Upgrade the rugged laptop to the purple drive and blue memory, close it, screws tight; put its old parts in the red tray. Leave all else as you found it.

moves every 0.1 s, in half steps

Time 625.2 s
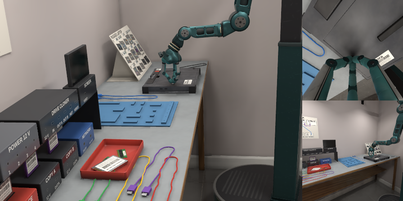C519 R512641730500600499600500510000t500491652i507504652m493504652e594573728

R502456500t500501500i499500500m501500500
R504470501i500500499
R502490500i500500499
hold
Ri499500500m500500499
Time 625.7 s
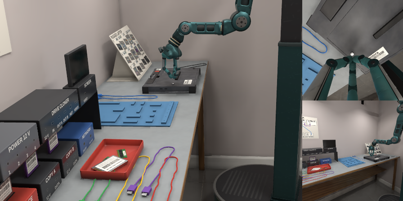C519 R512636730500600499600500510001t500491653i508505652m492504653e595573728

hold
hold
R490460500500466500500t500495500i504502500m496502500
R482422501500432500500t500489500i509505500m491505500
R475408502500420500500t500484500i513508500m487508500
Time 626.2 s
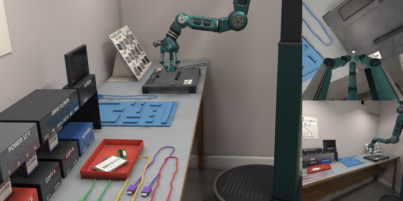C519 R510625730500600500591500541013t500484653i513507652m487507652e592573729

R473410502500418500500t500482500i516509500m484509500
R474410500498418500500t500482500i517510500m483510500
R478414501498424500500t500482500i517510500m483510500
R488446502500452498500t500482500i517510500m483510500
R496482501500482498500t500482500i517510500m484510500
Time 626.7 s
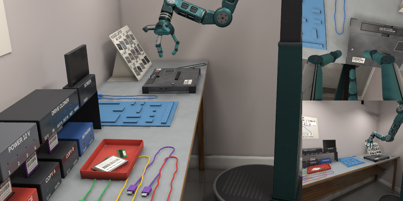C519 R504606730500600500553500585064t500459653i534520653m465520652e576568733

Rt500483500i516509500m484509500
hold
hold
hold
hold
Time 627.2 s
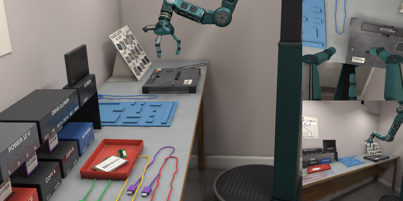C519 R504606730500600500552500585099t500442653i550529653m450529652e575567733

hold
hold
hold
hold
hold
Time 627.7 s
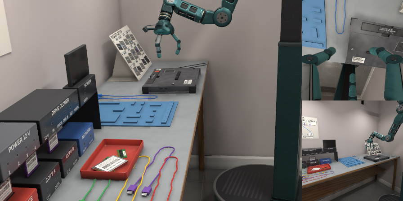C519 R504606730500600500552500585099t500442653i550529653m450529652e575567733

hold
hold
hold
hold
hold
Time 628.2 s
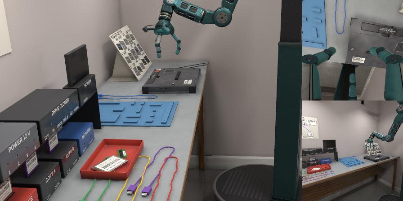C519 R504606730500600500552500585099t500442653i550529653m450529652e575567733

done
